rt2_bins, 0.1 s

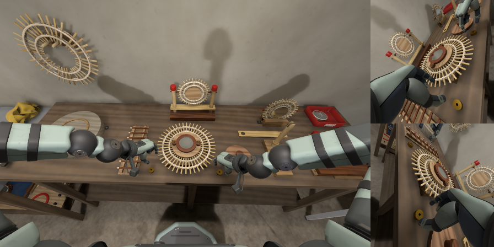R 378 -150 52, 0 0 -100, 77 64 0, 25, tips 13 13 104, 13 66 105, 5 36 63, -8 34 56. L 406 135 102, -4 -12 -99, -82 58 -3, 24, tips 13 -14 105, 13 -65 106, 5 -37 62, -9 -34 56. Base. Head 0 50. Camera 131 0 649, 64 0 -77, 0 -100 0

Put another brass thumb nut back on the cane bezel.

0 128 128 128 128 128 128 176 128 128 128 128 128 128 128 128 128 128 128 128 125 131 118 134 126 125 175 128 128 128 128 128 128 128 128 128 128 128 128 128 128 128 128 128
